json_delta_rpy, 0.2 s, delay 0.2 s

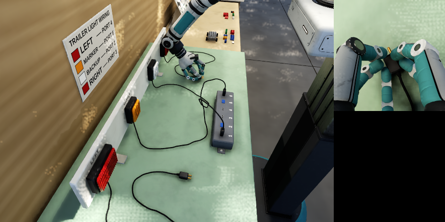R 462 -240 28, -67 0 -74, 74 0 -67, 28, tips 0 -19 142, 16 -5 141, 17 15 143, -18 15 143, -17 -5 141. Base. Camera 413 811 705, 16 -72 -67, -98 -22 0

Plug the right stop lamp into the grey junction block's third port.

{"arm": {"position": {"x": -0.4, "y": -0.5, "z": 4.7}, "grip": 0.24, "thumb": {"thumb_x": 0.0, "thumb_y": -12.9, "thumb_z": 6.1}, "index": {"index_x": 20.5, "index_y": -6.8, "index_z": 11.5}, "middle": {"middle_x": 13.9, "middle_y": 15.4, "middle_z": 11.8}, "ring": {"ring_x": -14.6, "ring_y": 15.4, "ring_z": 11.9}, "little": {"little_x": -20.5, "little_y": -6.7, "little_z": 10.8}}}
